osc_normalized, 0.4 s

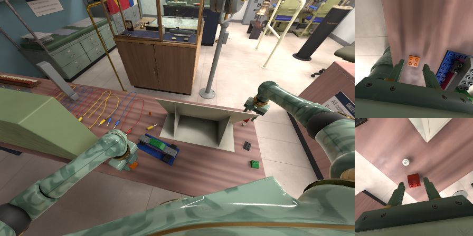R 474 -551 36, 0 1 -100, 82 57 1, 49. L 348 154 37, -1 0 -100, 77 -64 0, 49. Base. Camera 125 -17 611, 60 -14 -79, -23 -97 0

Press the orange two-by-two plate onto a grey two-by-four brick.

[0.000, 0.000, -0.089, 0.000, 0.000, 0.000, 0.11, 0.003, 0.004, -0.123, 0.000, 0.000, 0.000, 0.11, 0.000, 0.000, 0.000]
